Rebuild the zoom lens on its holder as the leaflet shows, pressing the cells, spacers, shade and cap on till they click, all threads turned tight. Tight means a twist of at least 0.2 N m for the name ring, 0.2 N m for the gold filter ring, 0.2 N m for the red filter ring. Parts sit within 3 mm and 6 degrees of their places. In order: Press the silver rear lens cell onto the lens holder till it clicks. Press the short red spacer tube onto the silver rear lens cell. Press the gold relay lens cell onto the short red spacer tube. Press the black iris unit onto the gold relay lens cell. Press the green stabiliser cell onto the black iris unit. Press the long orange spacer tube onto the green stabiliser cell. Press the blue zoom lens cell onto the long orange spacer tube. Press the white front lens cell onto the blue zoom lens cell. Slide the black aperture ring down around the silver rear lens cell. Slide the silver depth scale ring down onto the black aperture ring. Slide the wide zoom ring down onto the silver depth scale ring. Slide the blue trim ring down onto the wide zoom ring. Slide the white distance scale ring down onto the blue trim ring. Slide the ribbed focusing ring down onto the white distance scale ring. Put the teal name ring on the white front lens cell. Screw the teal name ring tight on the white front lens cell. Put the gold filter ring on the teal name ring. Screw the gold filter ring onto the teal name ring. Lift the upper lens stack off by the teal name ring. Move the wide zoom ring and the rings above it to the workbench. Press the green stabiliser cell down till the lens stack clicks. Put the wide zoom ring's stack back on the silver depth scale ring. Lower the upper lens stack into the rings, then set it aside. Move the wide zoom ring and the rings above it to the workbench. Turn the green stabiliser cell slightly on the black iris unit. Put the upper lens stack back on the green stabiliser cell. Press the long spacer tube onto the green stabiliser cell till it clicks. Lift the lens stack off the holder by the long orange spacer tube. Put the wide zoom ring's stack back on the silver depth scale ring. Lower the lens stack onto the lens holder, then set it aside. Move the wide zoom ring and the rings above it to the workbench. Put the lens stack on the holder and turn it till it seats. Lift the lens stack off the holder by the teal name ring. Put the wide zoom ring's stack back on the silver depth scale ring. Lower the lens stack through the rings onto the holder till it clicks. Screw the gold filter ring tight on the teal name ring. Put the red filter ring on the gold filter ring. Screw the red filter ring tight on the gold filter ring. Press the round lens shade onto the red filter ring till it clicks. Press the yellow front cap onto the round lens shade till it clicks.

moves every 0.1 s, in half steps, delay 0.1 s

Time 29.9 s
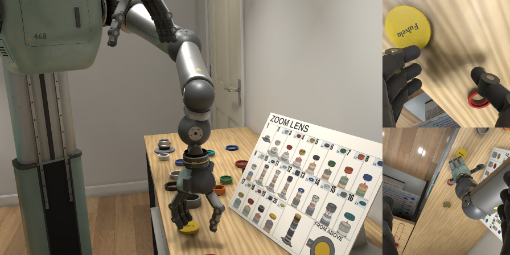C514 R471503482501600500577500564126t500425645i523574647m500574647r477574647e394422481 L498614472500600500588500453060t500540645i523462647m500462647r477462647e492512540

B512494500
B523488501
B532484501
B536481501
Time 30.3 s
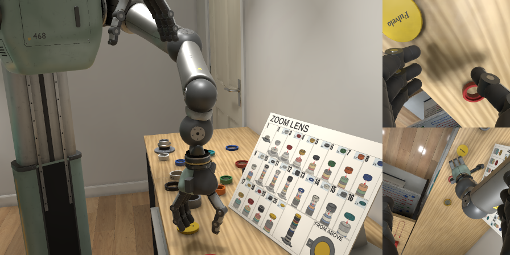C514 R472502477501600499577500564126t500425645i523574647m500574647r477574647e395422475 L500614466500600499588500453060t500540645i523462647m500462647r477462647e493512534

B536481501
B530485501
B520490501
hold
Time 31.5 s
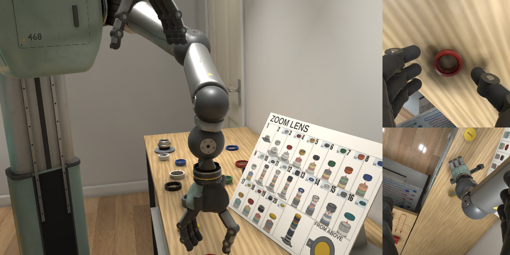C514 R477503458500600500577500564126t500425645i523574647m500574647r477574647e400422457 L504615448500600500588500453060t500540645i523462647m500462647r477462647e497512516

hold
L500512492500500502500
L504526481503500503500t500498500i500502500m500502500r500502500
L501528485t500497500i500501500m500501500r500501500
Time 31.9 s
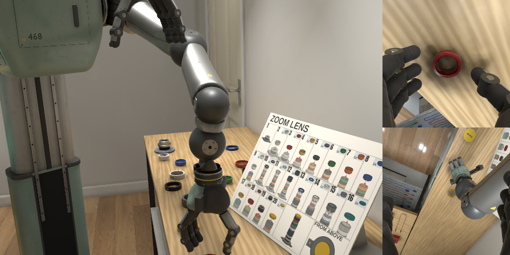C514 R477502459501600500577500564126t500425645i523574647m500574647r477574647e400422457 L504617448498600500589501453060t500540645i523462647m500462647r477462647e495512514

L497524495t500492499i500504500m500504500r500504500
L495524503500500500500t500497500i500503500m500503500r500503500
L497516507t500496500
L497504505t500488498i500507499m500507499r500507499
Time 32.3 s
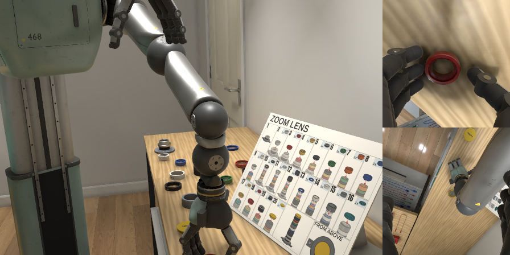C514 R477503459501600500577500564126t500425645i523574647m500574647r477574647e400422457 L504623446497600502588503453052t500535645i523465647m500465647r477465647e481515506

Lt500498500i500503500m500503500r500503500
L496498507500500500500t500497500i500505500m500505500r500505500
Lt500497501i500506500m500507500r500506500
Li500510500m500510500r500510500
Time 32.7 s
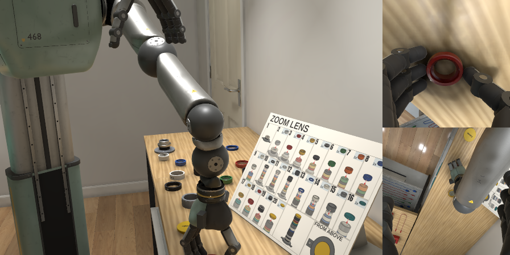C514 R477503459501600500577500564126t500425645i523574647m500574647r477574647e400422457 L504624446498600501588503453042t500529644i523469647m500469647r477469646e476516504

Lt500499500i500501500m500501500r500501500
Lt500489497i500504499m500506498r500503499
Lt500478492i500507497m500512496r500507497
Lt500472488i500512496m500516495r500512496
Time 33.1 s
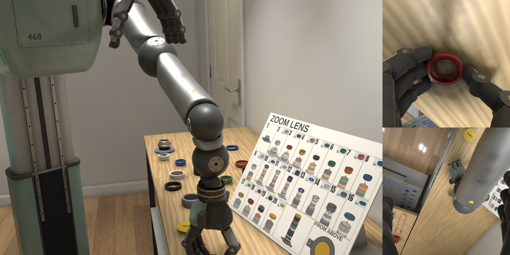C514 R477503459501600500577500564126t500425645i523574647m500574647r477574647e400422457 L505623446498600501588502453039t500528644i523474646m500470647r477474646e476516504

Lt500476490m500518495
Lt500476490i500514496m500523494r500508498
Li500515496m500525494
Lr500503500
Lr500501501
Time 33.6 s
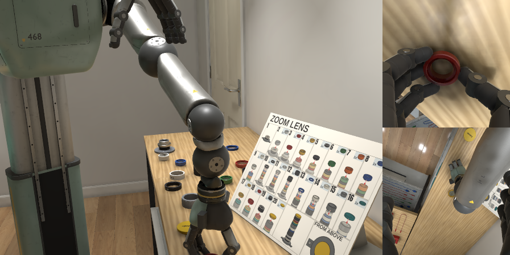C514 R477503459501600500577500564126t500425645i523574647m500574647r477574647e400422457 L505624446498600501588503453036t500522643i523476646m500468647r477486643e477516504

L494498510e512500505
L490494517502500500500e548498528
L494474516500500498500e579498545
L502460510497500497500
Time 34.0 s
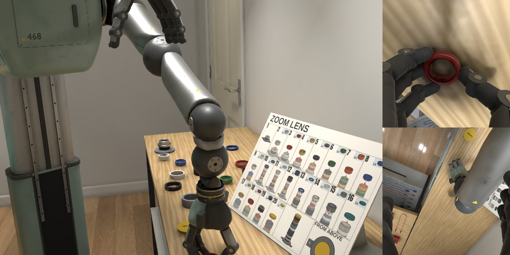C514 R476503459501600500577499564126t500425645i523574647m500574647r477574647e400422457 L504623447498600502589503454036t500522643i523476646m500468647r477486644e482516506

L502460510
L494468520498500499500
L495476548t500477491m500525493r500502499
L498484579
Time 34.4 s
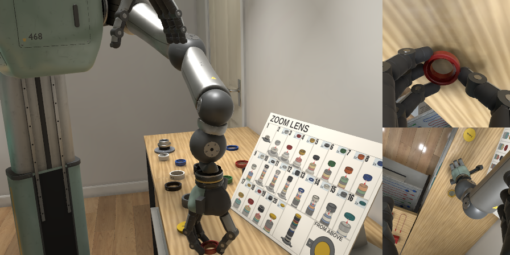C514 R477503459500600500577500564126t500425645i523574647m500574647r477574647e400422457 L505617448500600500589500454036t500522643i523476646m500468647r477486644e496515516

L500486597
L502486611e566494595
L502486621e561484603
L500486621e552474599
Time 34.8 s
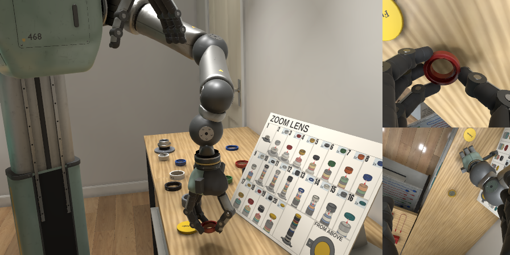C514 R477503459501600500577500564126t500425645i523574647m500574647r477574647e400422457 L506613469501600499589499454036t500522643i523476646m500468647r477487643e512515538

L499488626502500501500e545472602
L497486624e535476603
L495486625
L492486623
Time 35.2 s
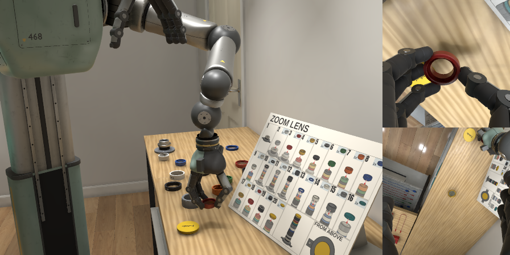C514 R477503459500600500577500564126t500425645i523574647m500574647r477574647e400422457 L506610492501600499589499454036t500522643i523476646m500468647r477487643e523510562

L490488624
L486488625
L484488623500500502500
L480490622
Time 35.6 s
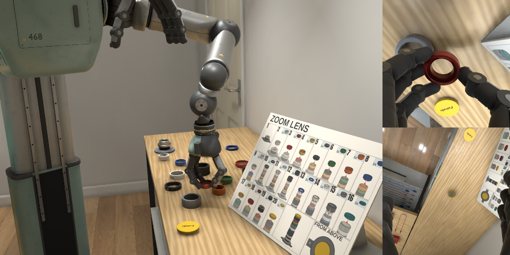C514 R477503459500600500577500564126t500425645i523574647m500574647r477574647e400422457 L505607523501600499589499454036t500522643i523476646m500468647r477487643e524505587

L475490621
L470490616
L466492617
L462492616
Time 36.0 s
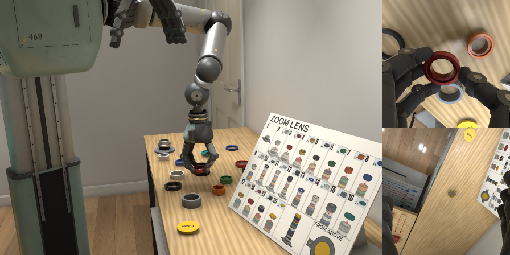C514 R477503459501600500577500564126t500425645i523574647m500574647r477574647e400422457 L501606550501600500589499454036t500522643i523476646m500468647r477487643e519497612

L459492614
L460492616
L458490617
L456490617
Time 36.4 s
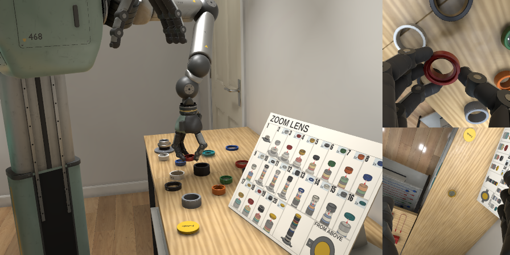C514 R477503459501600500577500564126t500425645i523574647m500574647r477574647e400422456 L494605572500600500589500453036t500522643i523476646m500468647r477487643e508483631

L454490616498500500500e438422550
L451492612e443430538
L447492607e453440526
L444492612e459448518
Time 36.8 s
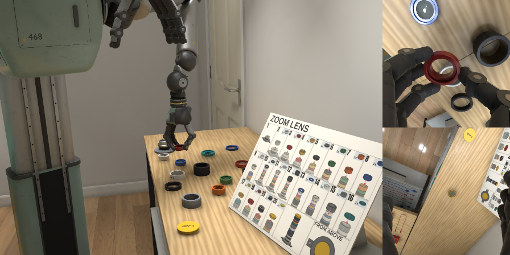C514 R477503459501600500577500564126t500425645i523574647m500574647r477574647e400422456 L483603601500600500588500453036t500522643i523476646m500468647r477487643e496466642

L447492607e466458512
L449490605e491472496
L453492595e522490480
L463494577e535508475
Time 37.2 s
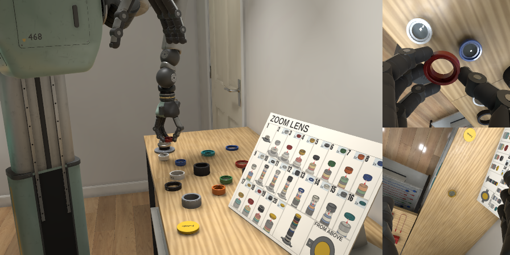C514 R477503459501600500577500564126t500425645i523574647m500574647r477574647e400422457 L471601625500600500588500453036t500522643i523476646m500468647r477487643e489457644

L473494552t500478491m500526492r500502498e530514480
L487496522
hold
L496500501501500498500
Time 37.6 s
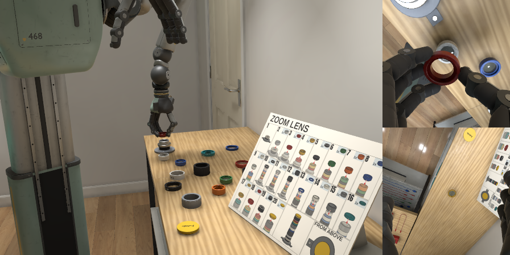C514 R477503459500600500577500564126t500425645i523574647m500574647r477574647e400422456 L466601637499600499588500453036t500522643i523476646m500469647r477487642e495458640

hold
hold
B498501500
B488506500
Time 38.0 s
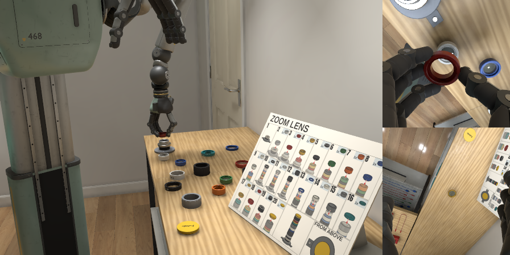C514 R477503459501600500577500564126t500425645i523574647m500574647r477574647e400422456 L466601637500600500588500453036t500522643i523476646m500469647r477487642e495458640

B474513499
B463518499
Lr500501500 B459520499
B465517500
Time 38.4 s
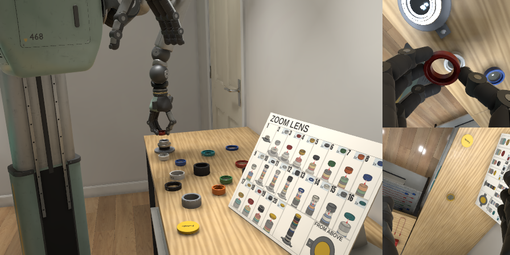C514 R474503468500600501577499564126t500425645i523574647m500574647r477574647e397422467 L464600646500600501588500453036t500522643i523476646m500469647r477487642e493459651

B477511500
hold
L503492477
hold
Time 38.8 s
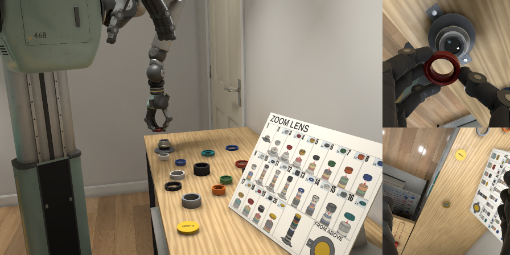C514 R470501485501600499577500564126t500425645i523574647m500574647r477574647e394422479 L460601662501600499588499453036t500522643i523476646m500469647r477487643e490458662

hold
hold
hold
L494502510498500500500
